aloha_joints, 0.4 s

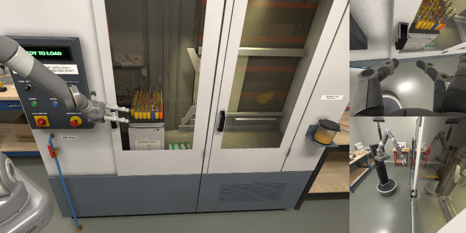R joints -64 29 -44 126 145 10 -59, 624 206 1122, 66 9 -75, 41 -87 26, 45, tips 0 -35 176, 30 124 157, 0 33 178, -30 124 157. Torso joints 911. Base. Camera 5 -603 1717, 73 45 -51, 54 -84 3
[-1.116, 0.504, -0.768, 2.198, 2.538, 0.172, -1.029, 0.30, 0.000, -0.035, 0.176, 0.030, 0.124, 0.157, 0.000, 0.033, 0.178, -0.030, 0.124, 0.157, 0.911, 0.000, 0.000, 0.000]

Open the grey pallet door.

[-1.104, 0.573, -0.751, 2.141, 2.482, 0.171, -0.923, 0.30, 0.000, -0.035, 0.176, 0.030, 0.125, 0.157, 0.000, 0.033, 0.178, -0.030, 0.125, 0.157, 0.912, 0.000, 0.000, 0.000]
